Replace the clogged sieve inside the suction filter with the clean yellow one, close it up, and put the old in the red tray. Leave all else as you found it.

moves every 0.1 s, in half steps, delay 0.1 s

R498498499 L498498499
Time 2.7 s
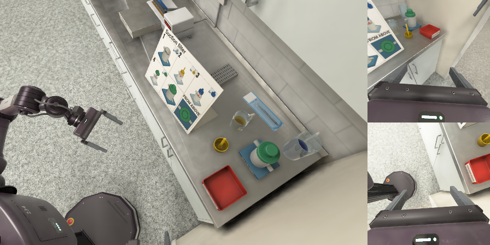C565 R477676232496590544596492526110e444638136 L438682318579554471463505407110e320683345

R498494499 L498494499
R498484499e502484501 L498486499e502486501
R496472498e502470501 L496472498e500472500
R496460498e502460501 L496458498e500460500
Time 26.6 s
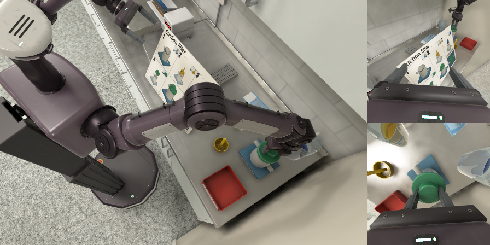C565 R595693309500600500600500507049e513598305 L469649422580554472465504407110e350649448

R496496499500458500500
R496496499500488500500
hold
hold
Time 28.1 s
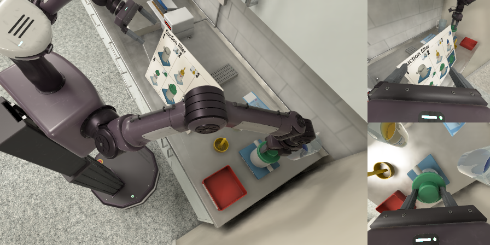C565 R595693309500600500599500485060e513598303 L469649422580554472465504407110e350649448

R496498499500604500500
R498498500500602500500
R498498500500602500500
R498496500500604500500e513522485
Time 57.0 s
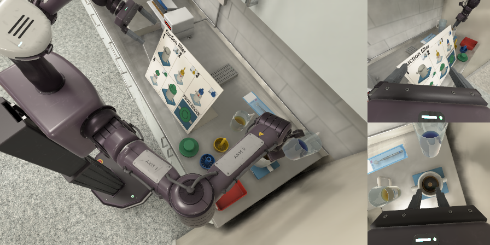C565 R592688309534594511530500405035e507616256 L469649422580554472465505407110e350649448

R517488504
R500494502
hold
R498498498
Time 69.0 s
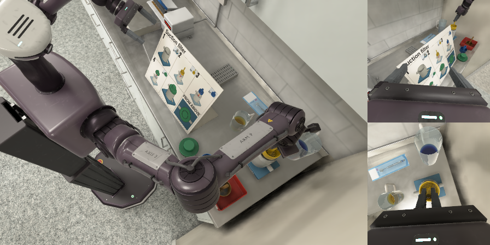C565 R596677309535593510529500404011e507607264 L468648422580554472465505407110e349649448

hold
R498498498
R496502499
R496512499
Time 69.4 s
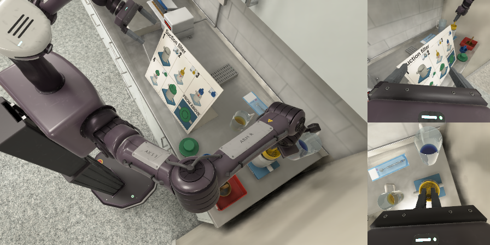C565 R596678309535593510529500404011e507607264 L469649422580554472465504407110e349649448

R496526501
R496538501
R496548499
R498554498
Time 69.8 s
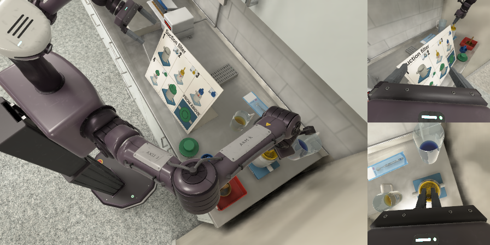C565 R596685309534593510529500404011e508609263 L468649422580554472465505407110e349649448

R496554499
R496550499
R496540501
R496530499
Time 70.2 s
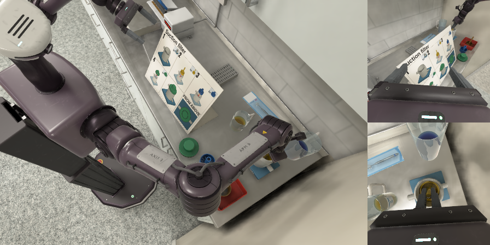C565 R596697309534593510529500404011e510614262 L469649422580554472465505407110e349649448

R496518499
hold
R496500499
hold
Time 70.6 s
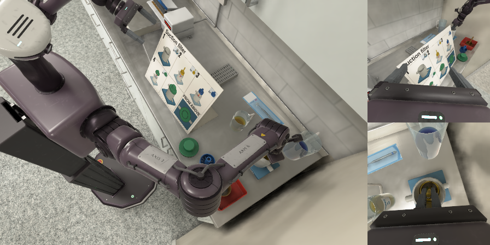C565 R596700309535593510529500404011e511616262 L468649422580554472465505407110e349649448

hold
R496500499500500500525
hold
hold
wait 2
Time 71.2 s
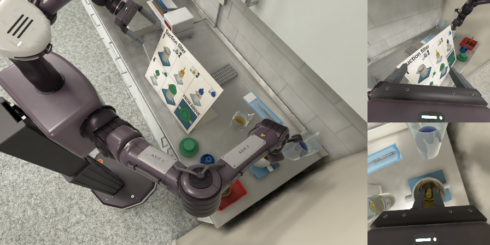C565 R596701309535593510529500404028e511617262 L469649422580554472465504407110e350649448

hold
R496482499
R496462499
R492438500
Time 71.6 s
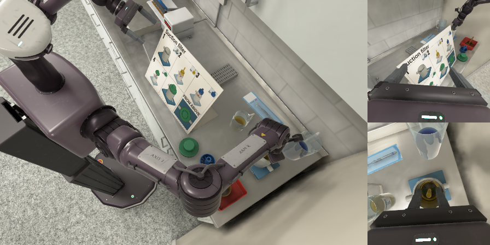C565 R596698309535593510529500404036e511616262 L469649422580554472465505407110e349649448

R485418497
R462430496500496500500e472468486
R425478494500492500500e459482462
R402516491500490500500e449496446
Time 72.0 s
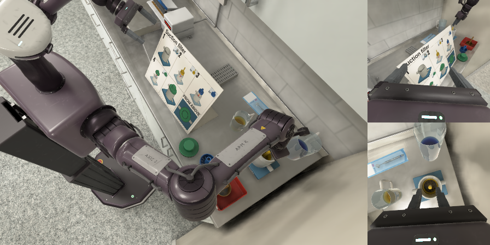C565 R591685309535593511531500405036e506610260 L469649422580554472464504407110e349649448

R395532491500490500500e448496450
R398536492500488500500
R398538494500488502500
R397538497500490502500
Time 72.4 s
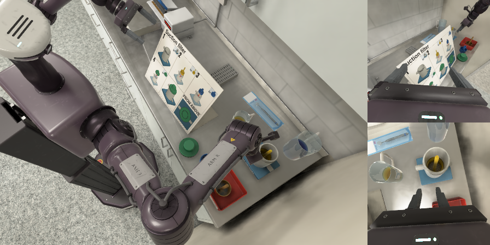C565 R569692307534593514539500408036e494608248 L468648422580554472464505407110e350649448

R396538495500490500500
R398536492500488500500e448492477
R402534493500488502500e452498478
R415530495500490502500
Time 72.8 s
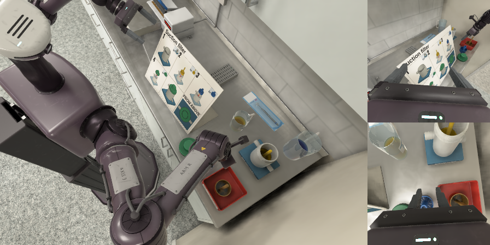C565 R547700306533593517547500411036e481605242 L468649422580554472464504407110e350649448

R436524496500494500500
R458514497500496500500
R481506498
R496500499
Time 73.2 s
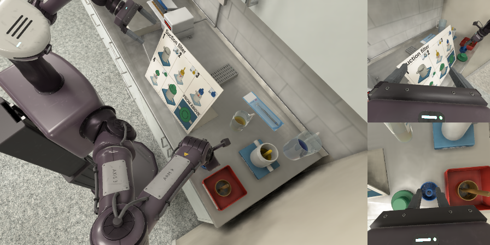C565 R534705305531593518550500414036e474604240 L468649422580554472464504407110e350650448

hold
hold
hold
R498512498
R498526498
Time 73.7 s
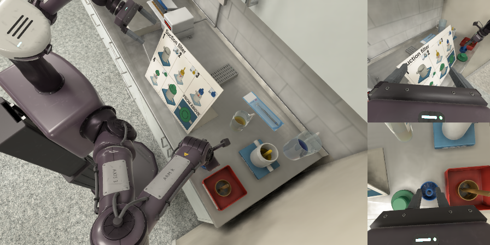C565 R535705305531593518550500414036e473604240 L468649422580554472465504407110e350650448

R498536498
R498538498
R496534499
R496528499
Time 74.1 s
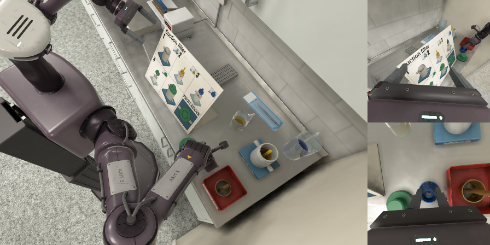C565 R535713305531593518550500414036e478606240 L468649422580554472465504407110e350650448

R497514497
hold
R498498498
hold
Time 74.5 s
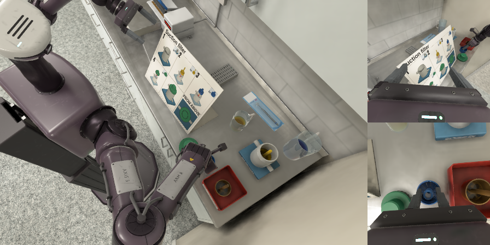C565 R535716305531593518550500414036e480607241 L468649422580554472465505407110e350650448

hold
hold
R498498500
R498498502
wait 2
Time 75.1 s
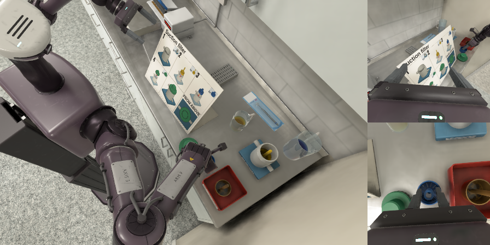C565 R535716305531593518550500414036e480607241 L468649422580554472465504407110e350650448

hold
R498498498500500500464
hold
hold
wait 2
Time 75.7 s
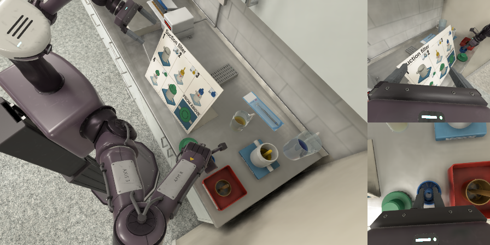C565 R535716305531593518550500414021e481607241 L468649422580554472465505407110e350650448

hold
R498488500
R500468500
R508448500
R523432501500502500500
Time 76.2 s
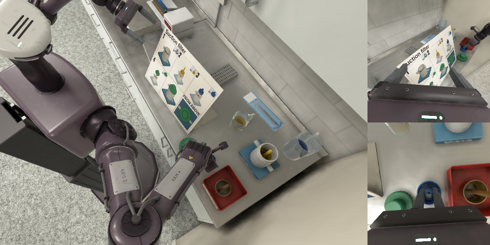C565 R535712305531593518550500414020e479606240 L469649422580554472465504407110e350650448

R541424501500506500500
R558426503500508500500
R567430506500510500500
R571432505500510500500
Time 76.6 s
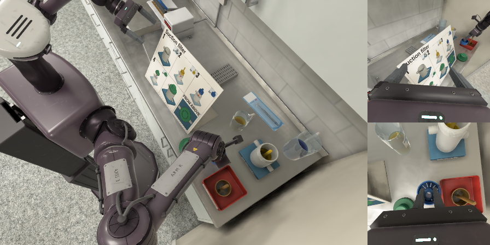C565 R546696306532593517547500411020e477604241 L468649422580554472465505407110e350650448

R573434504500508500500
R575438504500508500500
R579446505500510500500
R585458505500510498500
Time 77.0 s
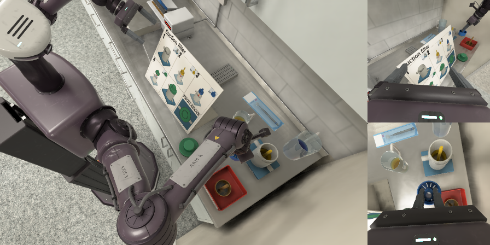C565 R563682307532593515540501408020e485603245 L468649422580554472465505407110e350650448

R590472507500510498500
R594484506500510498500
R591494504500508498500
R587498505500508498500
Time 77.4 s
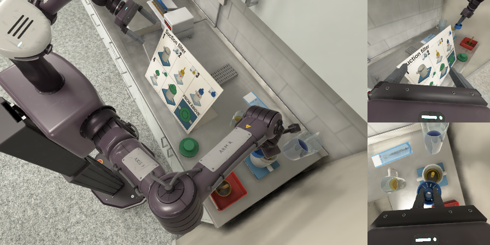C565 R583678309533594512533500406020e498604255 L469649422580554472465505407110e350650448

R568506503500506498500
R537520502500504498500
R515520501
R502508500
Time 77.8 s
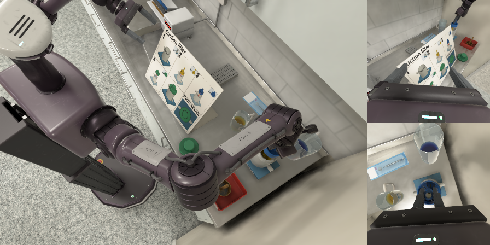C565 R596681309534594510529500404020e507605265 L469649422580554472465504407110e350650448

hold
R496498499
hold
R496504499
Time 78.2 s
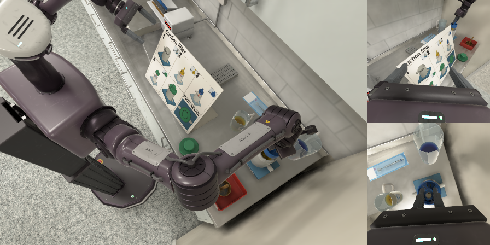C565 R596682309534593510529500404020e507606265 L468649422580554472465505407110e349649448

R494512499
R494518499
R496522499
R496522499
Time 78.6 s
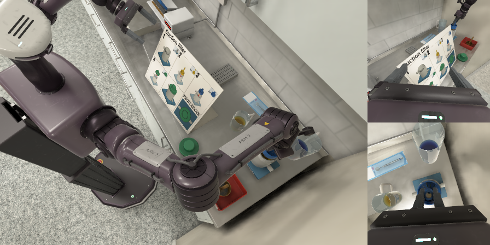C565 R596685309534593510529500404020e508607265 L469649422580554472465504407110e350650448

R496518499
R496512499
hold
hold
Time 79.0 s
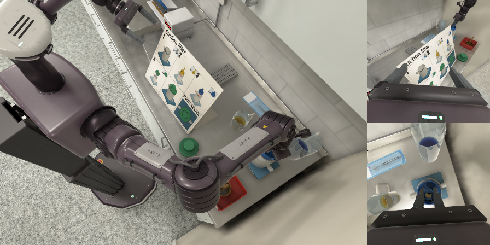C565 R596689309534593510529500404020e508609264 L469649422580554472465505407110e350650448

hold
hold
hold
R496496499
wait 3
R496516499
R496536499
R496546499
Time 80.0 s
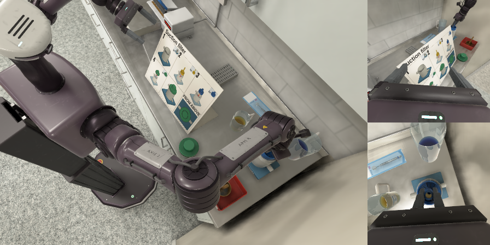C565 R596690309534593510529500404020e509609264 L468649422580554472465505407110e350650448

R498544498
R498534498
R496522499
R494508501
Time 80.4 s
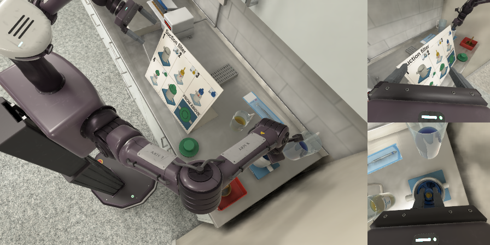C565 R596700309534593510529500404020e511613264 L469649422580554472465504407110e350650448

hold
R496500499
hold
R498500498500500500516
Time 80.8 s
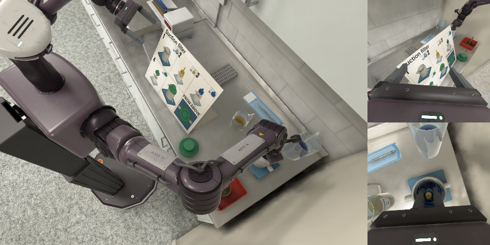C565 R596701309534593511529500404020e511614263 L468649422580554472465505407110e350650448

hold
hold
hold
hold
hold
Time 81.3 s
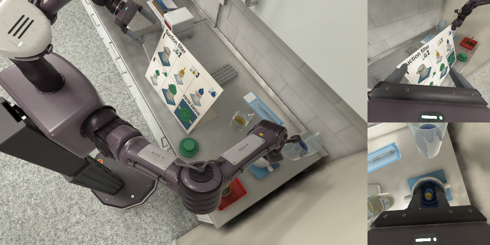C565 R596702309534593510529500404036e511614264 L469649422580554472465504407110e350650448

R494492499
R496474499
R496450499
R494424499
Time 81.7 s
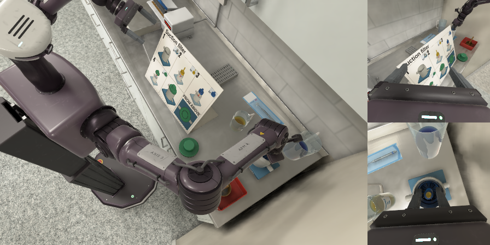C565 R596699309534593510529500404036e510613263 L469649422580554472465505407110e350650448

R484416502500498500500
R452444507497492505500
R416482511494484510500
R401510514492480512500
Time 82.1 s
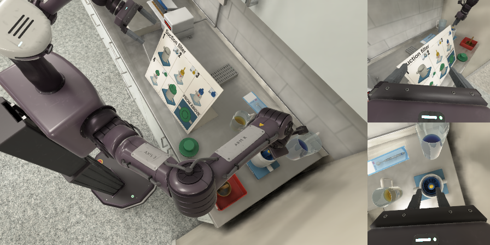C565 R589685310532594511533499406036e506607262 L468649422580554472465504407110e349650448

R394526513492480512500
R393534516492480512500
R395534515492480512500
R395532515492480512500
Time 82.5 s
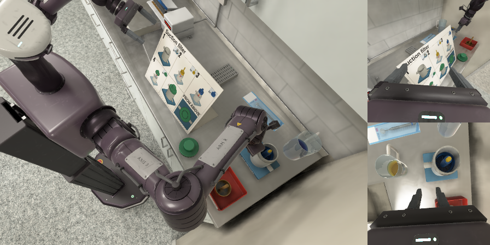C565 R567691314522597509548498412036e500606256 L469649422580554472464504407110e350650448

R395532515492480512500
R394532513492480512500
R394532513492480512500
R397530515494480512500
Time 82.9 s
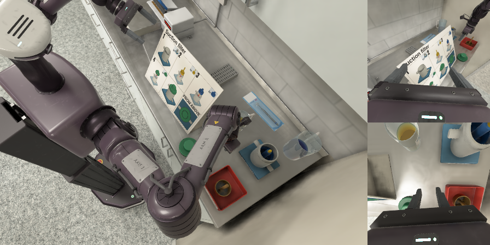C565 R544698317513599506561497420036e497605253 L468649422580554472464504407110e350650448

R397530515494480512500
R399530515492480512500
R407528513492482512500
R424522509496486509500
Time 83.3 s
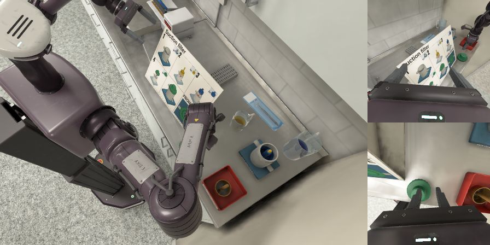C565 R522705320504600502572498431036e498607253 L468649422580554472465505407110e350650448

R444516506497488507500
R470508503
R490502500
hold
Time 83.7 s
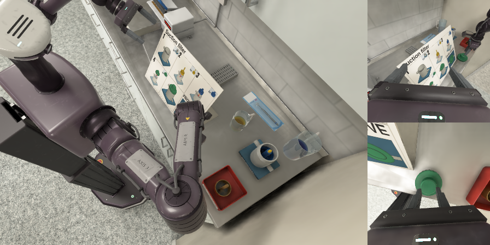C565 R513708321500600500577500436036e501609254 L468649422580554472465504407110e350650448

hold
hold
hold
R500500498
hold
hold
hold
R498498498500500500526
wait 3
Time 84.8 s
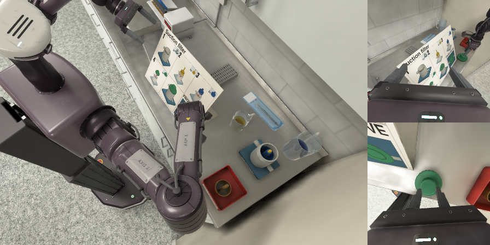C565 R513709321500600500577500436036e501609254 L468649422580554472465504407110e350650448

hold
hold
R498506498
R498520498
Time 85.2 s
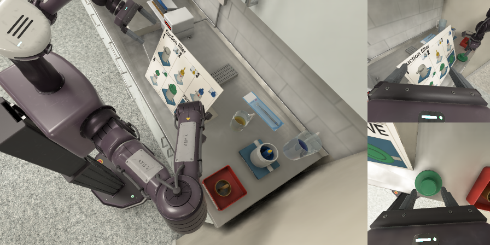C565 R513709321500600500577500436062e501609254 L468649422580554472465504407110e350650448

R498530498
R498536498
R498536498
R498530498
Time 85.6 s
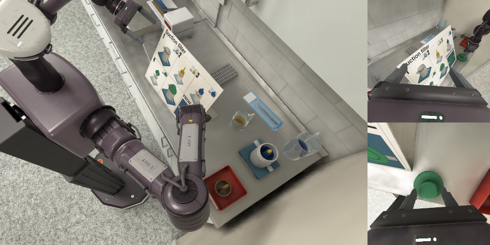C565 R513715321500600500577500436062e504612255 L468649422580554472465504407110e350650448

R496520499
hold
hold
hold
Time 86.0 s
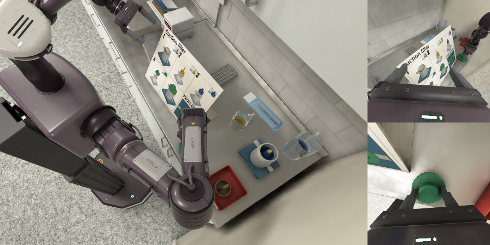C565 R513720321500600500577500436062e506616256 L468649422580554472465504407110e350650448

hold
R500498498500500500460
R500498498500500500460
R498498498500500500460
hold
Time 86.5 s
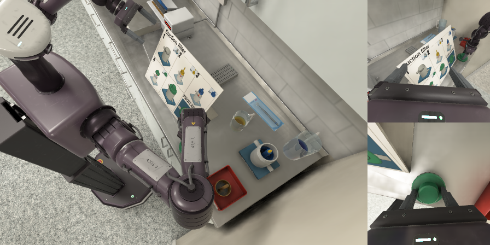C565 R513720321500600500577500436062e506616256 L468649422580554472465504407110e350650448

hold
R498500498500500500460
R500496498500500500490
R500478498500500500490
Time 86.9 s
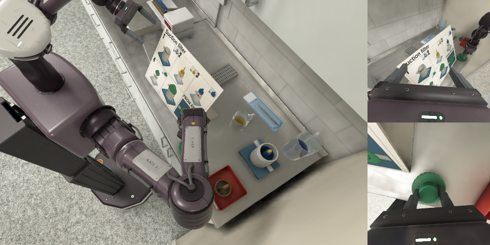C565 R513719321500600500577500436049e506616256 L468649422580554472465505407110e350650448

R505456497500498498490
R525440494500490498500
R549434491500482500500
R573440486500476502500
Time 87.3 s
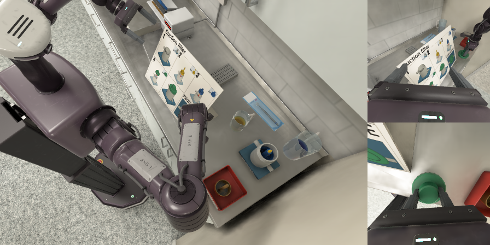C565 R517710321501600500580500440049e503610255 L468649422580554472464504407110e350650448

R587450485500474500500e493470516
R591456484500472500500
R591456484500470500500
R589454484500470498500
